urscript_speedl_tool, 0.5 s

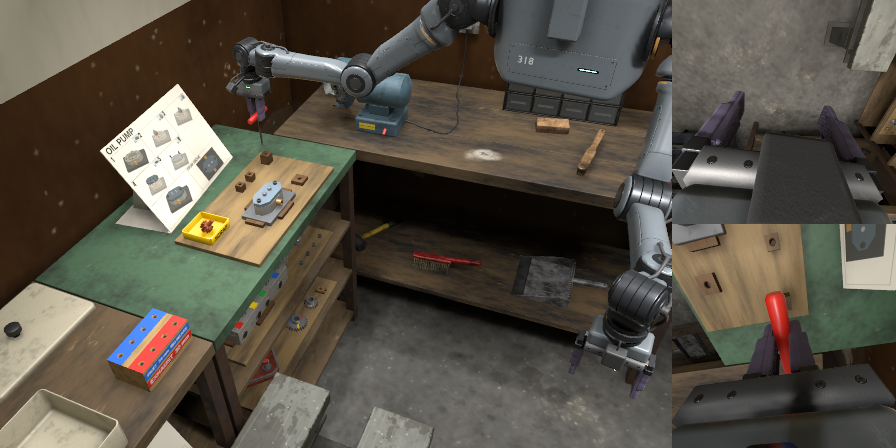R -289 848 1600, 1 100 0, -92 1 40, 18. L 444 883 618, 0 100 0, -85 0 52, 94. Base. Camera 1044, -3 63 78, 100 5 0

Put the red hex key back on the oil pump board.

speedl(in_tool([-0.011, 0.005, 0.015, 0.00, -0.01, -0.04]), a=5) # right
rq_move(254) # right
speedl(in_tool([0.000, 0.000, 0.000, 0.00, 0.00, 0.00]), a=5) # left
rq_move(0) # left
set_base([0.000, 0.000, 0.000])
